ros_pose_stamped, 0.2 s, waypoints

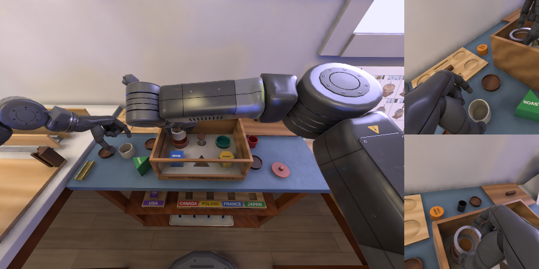R 547 86 109, 25 23 -94, 70 -72 1, 35, tips 15 13 124, 15 81 125, 6 45 63, -10 42 56, -22 42 51. L 518 291 69, -12 -32 -94, -94 35 0, 39, tips 15 -9 124, 15 -84 126, 6 -43 74, -10 -40 66, -21 -39 59. Base. Head 0 32. Camera 202 2 431, 70 0 -72, 0 -100 0
right_pose: {position: {x: 0.5469, y: 0.0858, z: 0.1095}, orientation: {x: -0.912, y: -0.371, z: -0.163, w: 0.061}}
right_gripper: {position: 0.0350}
right_thumb: {thumb_x: 0.0147, thumb_y: 0.0130, thumb_z: 0.1243}
right_index: {index_x: 0.0148, index_y: 0.0814, index_z: 0.1251}
right_middle: {middle_x: 0.0062, middle_y: 0.0446, middle_z: 0.0629}
right_ring: {ring_x: -0.0096, ring_y: 0.0420, ring_z: 0.0559}
right_little: {little_x: -0.0218, little_y: 0.0417, little_z: 0.0509}
left_pose: {position: {x: 0.5176, y: 0.2907, z: 0.0693}, orientation: {x: 0.561, y: -0.809, z: 0.098, w: 0.142}}
left_gripper: {position: 0.0394}
left_thumb: {thumb_x: 0.0152, thumb_y: -0.0094, thumb_z: 0.1244}
left_index: {index_x: 0.0153, index_y: -0.0840, index_z: 0.1255}
left_middle: {middle_x: 0.0065, middle_y: -0.0435, middle_z: 0.0743}
left_ring: {ring_x: -0.0097, ring_y: -0.0404, ring_z: 0.0660}
left_little: {little_x: -0.0215, little_y: -0.0391, little_z: 0.0593}
base: {forward: 0.0000, left: 0.0000, turn_left: 0.000}
head: {pan: -0.002, tilt: 0.561}

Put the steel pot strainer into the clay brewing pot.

right_pose: {position: {x: 0.5467, y: 0.0860, z: 0.1032}, orientation: {x: -0.909, y: -0.378, z: -0.161, w: 0.065}}
right_gripper: {position: 0.0207}
right_thumb: {thumb_x: 0.0161, thumb_y: 0.0278, thumb_z: 0.1223}
right_index: {index_x: 0.0161, index_y: 0.0669, index_z: 0.1234}
right_middle: {middle_x: 0.0061, middle_y: 0.0446, middle_z: 0.0628}
right_ring: {ring_x: -0.0097, ring_y: 0.0421, ring_z: 0.0556}
right_little: {little_x: -0.0212, little_y: 0.0409, little_z: 0.0516}
left_pose: {position: {x: 0.5174, y: 0.2914, z: 0.0694}, orientation: {x: 0.561, y: -0.810, z: 0.098, w: 0.139}}
left_gripper: {position: 0.0395}
left_thumb: {thumb_x: 0.0153, thumb_y: -0.0093, thumb_z: 0.1244}
left_index: {index_x: 0.0154, index_y: -0.0842, index_z: 0.1255}
left_middle: {middle_x: 0.0064, middle_y: -0.0435, middle_z: 0.0744}
left_ring: {ring_x: -0.0098, ring_y: -0.0404, ring_z: 0.0653}
left_little: {little_x: -0.0212, little_y: -0.0390, little_z: 0.0588}
base: {forward: -0.0003, left: 0.0001, turn_left: 0.000}
head: {pan: -0.003, tilt: 0.559}
